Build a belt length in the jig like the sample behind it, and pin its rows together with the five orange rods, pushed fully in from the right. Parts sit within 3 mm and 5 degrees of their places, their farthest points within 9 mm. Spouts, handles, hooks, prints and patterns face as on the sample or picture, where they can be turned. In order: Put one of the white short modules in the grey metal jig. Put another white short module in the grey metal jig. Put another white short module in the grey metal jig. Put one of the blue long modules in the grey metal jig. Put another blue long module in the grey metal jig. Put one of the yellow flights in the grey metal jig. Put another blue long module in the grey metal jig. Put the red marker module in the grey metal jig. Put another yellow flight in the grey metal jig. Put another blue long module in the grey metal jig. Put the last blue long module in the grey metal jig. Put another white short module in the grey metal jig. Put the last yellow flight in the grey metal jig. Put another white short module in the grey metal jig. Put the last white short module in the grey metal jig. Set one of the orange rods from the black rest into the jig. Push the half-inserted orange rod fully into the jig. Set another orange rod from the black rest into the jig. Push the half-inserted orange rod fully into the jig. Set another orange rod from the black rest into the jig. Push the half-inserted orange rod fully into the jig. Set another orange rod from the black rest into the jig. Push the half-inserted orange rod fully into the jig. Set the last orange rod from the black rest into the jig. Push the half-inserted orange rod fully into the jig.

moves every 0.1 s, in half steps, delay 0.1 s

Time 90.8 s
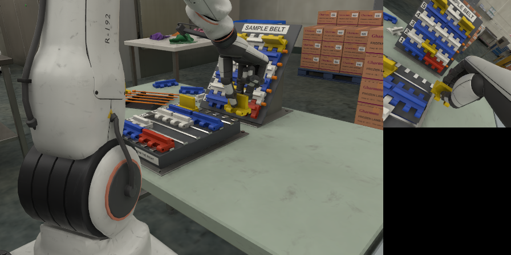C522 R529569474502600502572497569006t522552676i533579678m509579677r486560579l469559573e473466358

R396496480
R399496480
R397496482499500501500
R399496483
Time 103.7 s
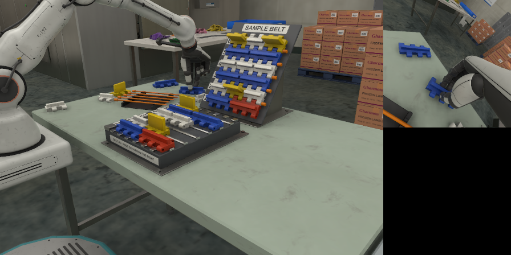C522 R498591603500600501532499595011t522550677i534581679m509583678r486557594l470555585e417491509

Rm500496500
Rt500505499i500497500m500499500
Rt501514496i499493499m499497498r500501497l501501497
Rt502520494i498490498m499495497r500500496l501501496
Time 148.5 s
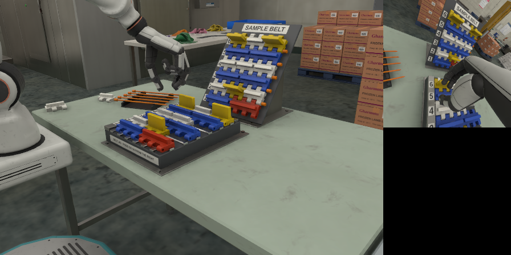C522 R478565510502600502597497525029t521541676i534592678m509591677r486557594l469556584e355464464

R442508536500524500500
R438508538499524501500
R431510540500526503500
R420512546500530503500
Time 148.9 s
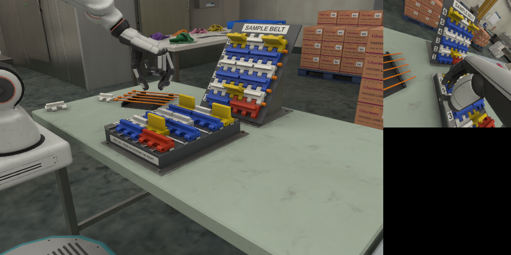C522 R465567519503600501600497508029t521541676i534592678m509591677r486557594l469556584e350465457

R410514548500534503500
R409512546500534503500
R404514545499534504500
R403516544497534506500
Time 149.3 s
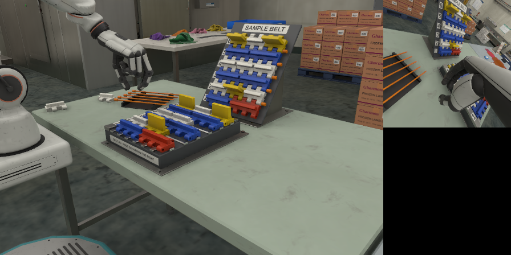C522 R443570530504600501598496480029t521541676i534592678m509591677r486557594l469556584e357465452

R405516541499534507500
R403516538500534506500
R400516535500534506500
R401516534499534507500
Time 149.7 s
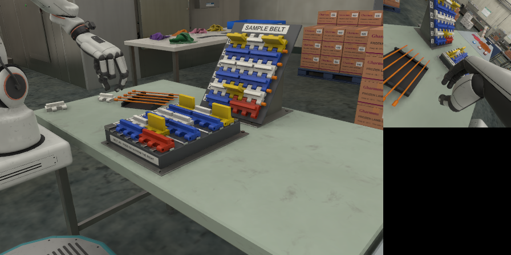C522 R424572538505600501591496458029t521541676i534592678m509591677r486557594l469556584e363464458

R401514534499534507500
R398516534499536507500
R398516534500536508500
R400516535500534508500
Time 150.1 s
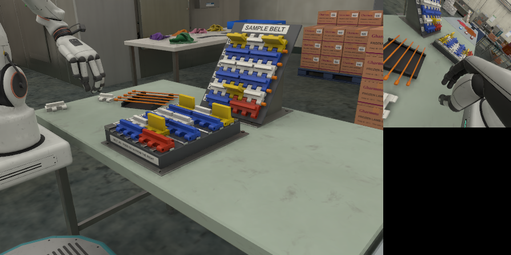C522 R400576546504600499574496433029t521541676i534592678m509591677r486557594l469556584e366464476

R401514534499532507500
R402516532500532506500
R402520532500526506500
R406524531500518506500
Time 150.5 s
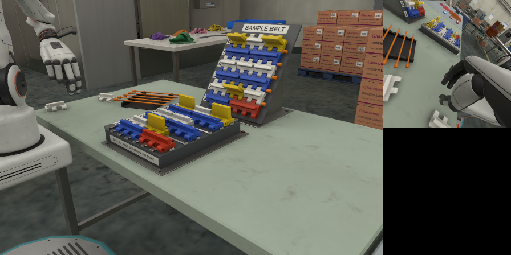C522 R381578553504600499558497419029t521541676i534592678m509591677r486557594l469556584e364465488

R426526524502510507500
R448530515
R471524508
R489510503500500506500
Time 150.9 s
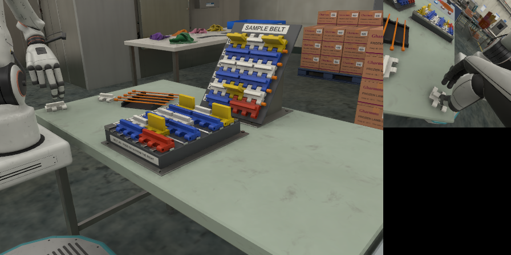C522 R364584559503600499551498414029t521541676i534592678m509591677r486557594l469556584e360469498

hold
R500500497
hold
R499504499t500505500i500496500m500496500
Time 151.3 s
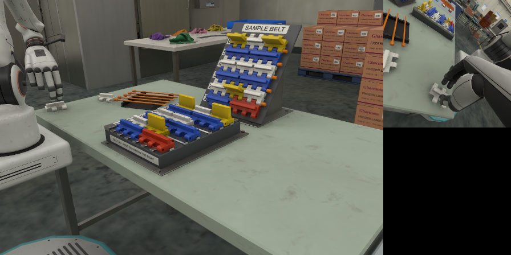C522 R363586559501600499551499414029t521541676i534592678m509591677r486557594l469556584e360469499

R496514502
R496520502500500503500i500496500m500496500
R499520501t500504500i500496500m500496500
R501516499t500504500i500496500m500496500
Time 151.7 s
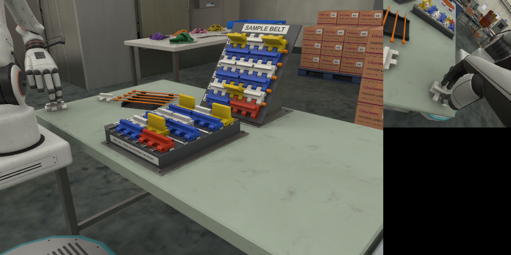C522 R362588560500600499551499414021t522546676i534588678m509587677r486557594l469556584e359470501

R500512497t500504500i500496500m500496500
Rt500504500i500496500m500496500
Rt500504500i500496500m500496500
R501502499t499504500i499495500m500501500
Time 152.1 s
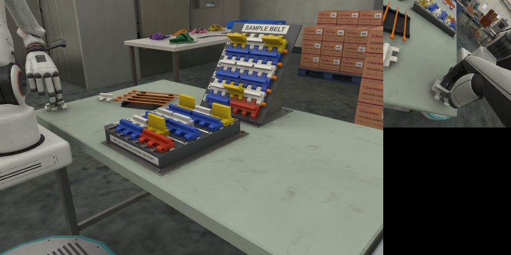C522 R362591560499600499551499414011t522550677i534583678m509583678r486557594l469556584e359470502

Rt500504500i499501500
Rt500506498i499498499m499497499r500500499
Rt501512496i499494498m499493498r500500496l501500496
Rt502517493i498490496m499490496l501501496
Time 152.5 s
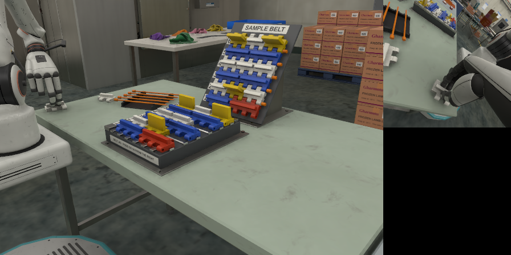C522 R362591560499600499551499414009t521553677i533582678m509583678r486557594l469556584e359470502

Rt502517494i498491497r500500496
Rt502517494i498491497r499500496l501501497
Rr499500496l501501497
R501498499r500500496l501501497
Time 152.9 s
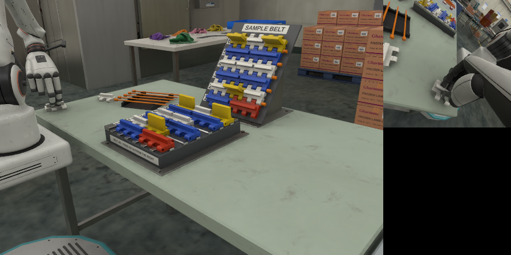C522 R362591560500600499551499414006t521553676i533581678m509581677r486557589l470557580e359470502

R501490499r500501496l500501497
R504482498
R527472497i499491497r500501496l500501497
R555468496
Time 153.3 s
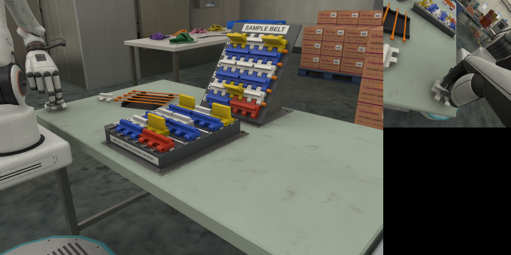C522 R362589560499600499551499414006t521553676i533581678m509581677r486558584l470558576e359470501

R582472494500494500500r500501497l500501497
R600476491501486499500
R607480487501476499500r499502498
R606482486500470497500
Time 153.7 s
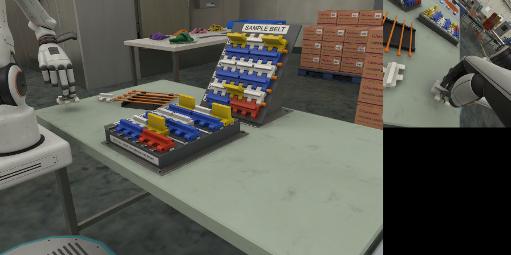C522 R382583558499600500557501418006t521553676i534580678m509581677r486559580l469559572e365466492

R605482480498466496500
R602482474500466497500
R603482470501464496500
R601482467501464496500
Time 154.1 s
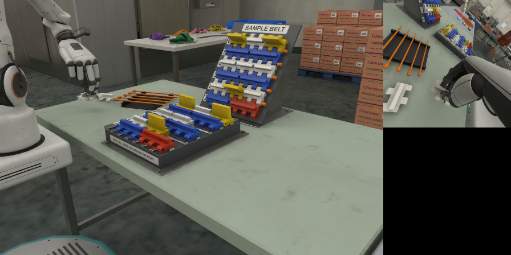C522 R402579555498600499574501433006t521553676i534580678m509581677r486560580l469560572e368465483

R600482462500464494500
R602482457500466494500
R599484455501466496500
R596484452501464496500
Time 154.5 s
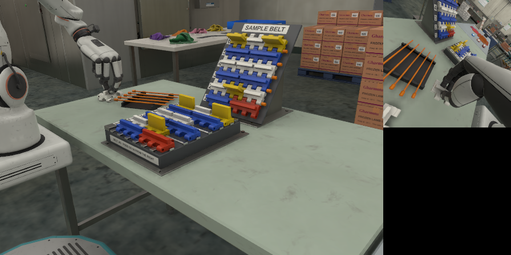C522 R424576547499600500589501455006t521553676i534580678m509581677r486560580l469560572e367463470

R594484445500464494500
R591484442500466494500
R589484441501466496500
R587484438501466496500
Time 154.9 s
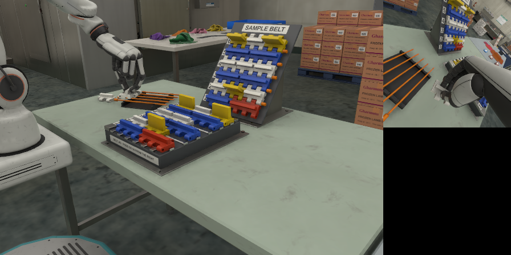C522 R447572534499600500599501483006t521553676i534580678m509581677r486560580l469560572e358464458

R584484436501466496500
R574486437501468496500
R564486442501472496500
R553488451501478496500
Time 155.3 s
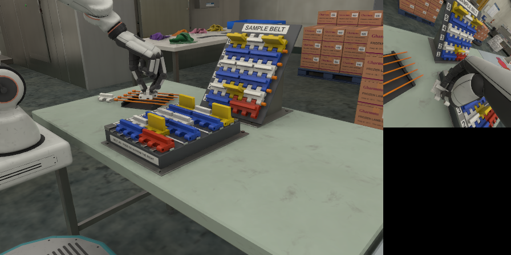C522 R464570521499600501600501509006t521553676i534580678m509581677r486560580l469560572e353465460

R549490453501480496500
R545490454501480496500
R542490454501482496500
R539492454500482497500
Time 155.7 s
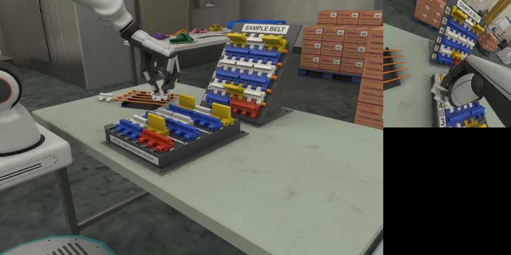C522 R474568512500600502597499523006t521553676i534580678m509581677r486560580l469560572e354464463

R538492453500482497500
R536492452500482497500
R536492452500480497500
R537492447499480499500
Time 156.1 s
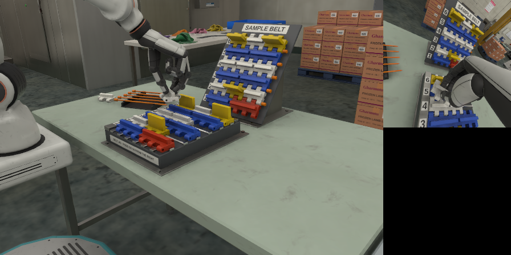C522 R482566502501600502593498536006t521553676i534580678m509581677r486560580l469560572e358464467

R541490440499478499500
R545490430500472497500
R550492419501470499500
R553502410500470500500
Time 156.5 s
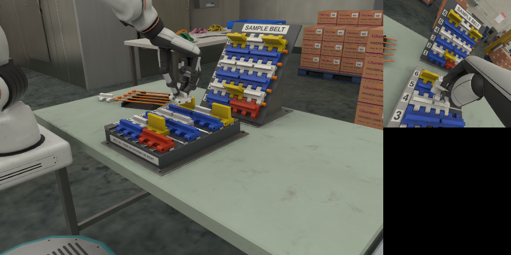C522 R491564489502600502585497552006t521553676i534580678m509581677r486560580l469560572e368463468

R549516414499474499500
R541538429499482499500
R528554449500492500500
R514552472
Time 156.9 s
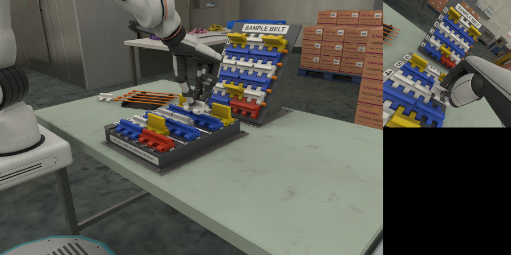C522 R502568471502600503573496568006t521553676i534580678m509581677r486560580l469560572e387466463

R504538490499500499500
R497516500
hold
R499498501
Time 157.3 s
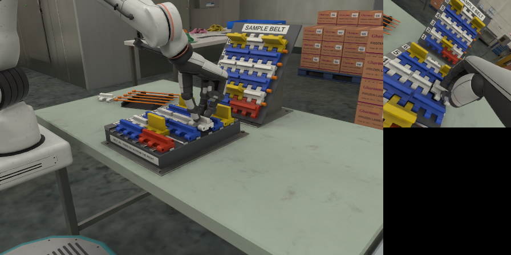C522 R504577467502600503573497569006t521553676i534580678m509581677r486560580l469560572e393468461

hold
hold
hold
R496498502
R493498502499500499500
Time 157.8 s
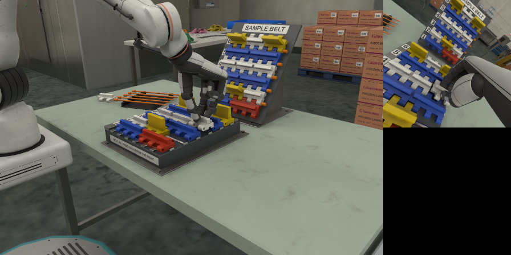C522 R504577467502600503573497569006t521553676i534580678m509581677r486560580l469560572e393468461

R494502503
R497504503499500499500
R499508501
R497508500
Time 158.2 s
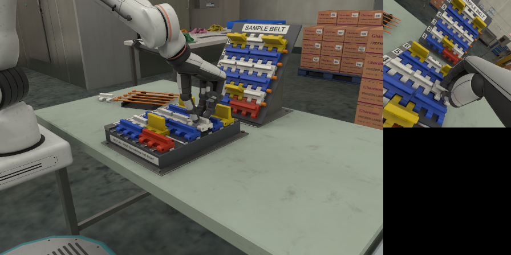C522 R504577467503600502573497569006t521553676i534580678m509581677r486560580l469560572e392467462

R496508502
R499508501
R499508501
R499506501
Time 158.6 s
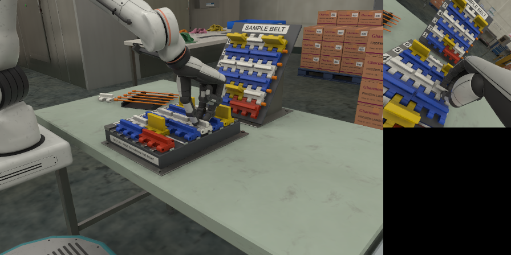C522 R503580467503600502573497569006t521553676i534580678m509581677r486560580l469560572e393468462

R497504500
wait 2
Rt503516495m500492497r500501499
R500500500t501508498i499496499m500496499r500501500
R500498500t499500500i500501500m499500500r500499500
Rt500499500m500501500r500499500
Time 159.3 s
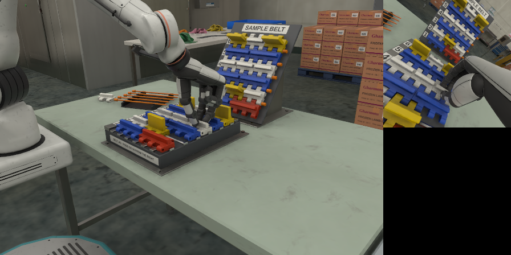C522 R503580467503600502573497569007t521553676i534581678m509581678r486560580l469560572e393468462

R499494501t500499500i500502500m500502500
R499486501t500498500i500502500m500502500
R497476503t500497500i500503500m500503500
R486462515t500490500i500509500m500509500r500498503l500499502
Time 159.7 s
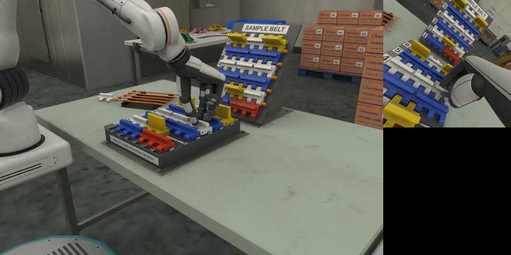C522 R503578467503600502573497569012t521551676i534583678m508584678r486559580l469560572e392467462

R472452534t500488500i500511500m500511500r500498508l501497508
R453460557l501498505
R437478575499498501500l501498508
R430492582499496501500r500500503l501499506
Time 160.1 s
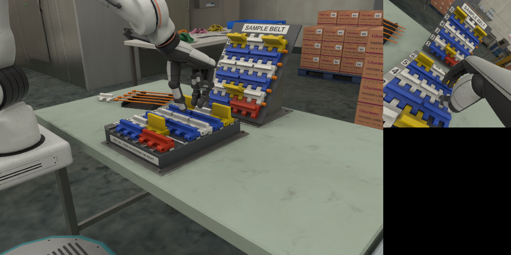C522 R494570479503600501572497569035t521539676i534594678m508595678r486557587l469557579e379464466

R430498585501494501500r500500503
R430504585501494501500r500500503
R429506587r500500503l500500501
R427506585501496501500r500500503
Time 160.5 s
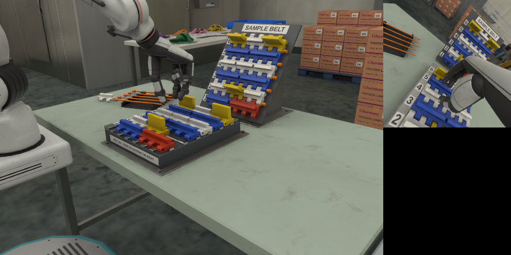C522 R478571498503600501570498571036t521538676i534595678m508595678r486557591l470556584e364463468

R430506582501494501500
R431506584501494501500
R430506585501494501500r500500501
R430506585
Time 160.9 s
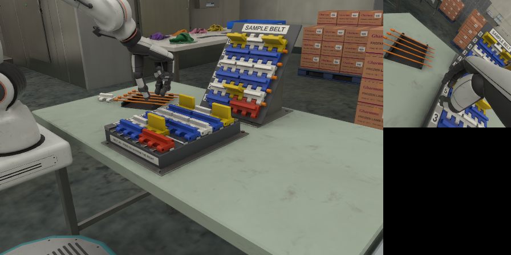C522 R463572517502600500567498574036t521538676i534595678m508595678r486557593l469556584e353464465

R430506585501496501500
R431506584501494501500
R431506584503494503500
R431504584503494503500
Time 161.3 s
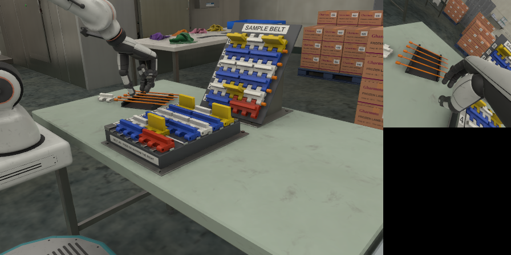C522 R449574533502600500565499576036t521538676i534595678m508595678r486557594l469556584e350465459

R433506582
R430506585501496501500
R429506587501494501500
R429506587501494501500
